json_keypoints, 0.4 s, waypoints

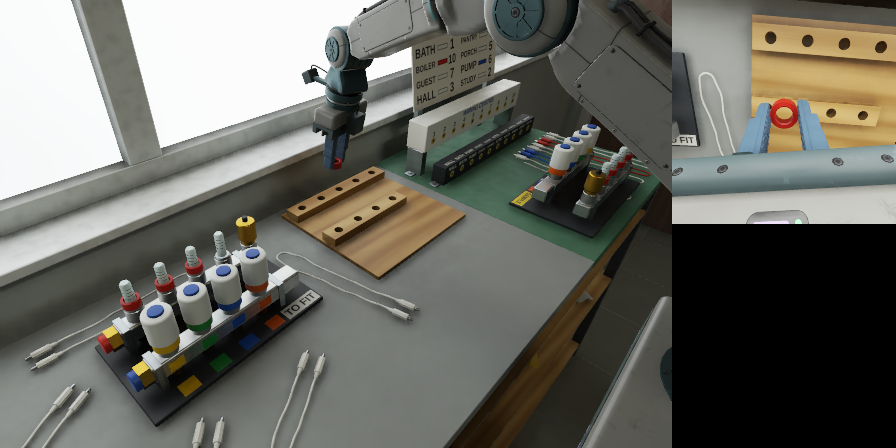R 750 -59 170, 15 3 -99, 15 -99 0, 27. Base. Camera 189 502 571, 57 -58 -58, -71 -70 0
{"arm": {"points": [731.2, -62.4, 288.8, 746.1, -36.3, 170.3, 753.1, -82.5, 170.2]}, "base": [0.0, 0.0, 0.000]}

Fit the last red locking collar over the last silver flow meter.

{"arm": {"points": [731.7, 76.0, 319.8, 738.5, 103.9, 201.2, 758.5, 64.9, 201.3]}}
